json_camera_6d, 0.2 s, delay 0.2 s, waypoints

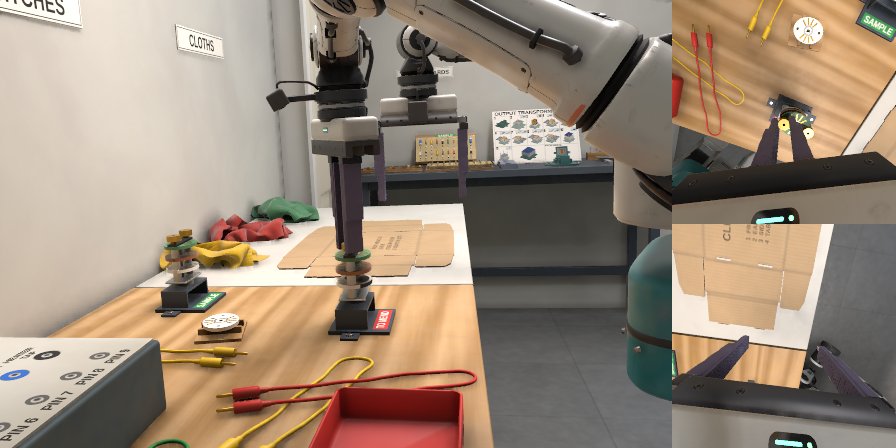R 152 -56 1133, 6 98 17, 98 -3 -18, 128. L 18 24 873, 6 98 17, -36 -14 92, 19. Base. Camera 294, -6 -98 -17
{"right": {"position": [0.152, -0.056, 1.133], "rotation": [0.177, -0.176, 0.968, 0.982, -0.028, -0.185], "gripper": 0.128}, "left": {"position": [0.018, 0.024, 0.873], "rotation": [-0.931, 0.118, -0.345, -0.359, -0.136, 0.923], "gripper": 0.019}, "base": [0.000, 0.000, 0.000]}

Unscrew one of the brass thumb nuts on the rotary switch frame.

{"right": {"position": [0.152, -0.056, 1.133], "rotation": [0.176, -0.174, 0.969, 0.983, -0.026, -0.184], "gripper": 0.128}, "left": {"position": [0.019, 0.023, 0.872], "rotation": [-0.633, 0.170, -0.755, -0.771, -0.063, 0.633], "gripper": 0.000}, "base": [0.000, 0.000, 0.000]}
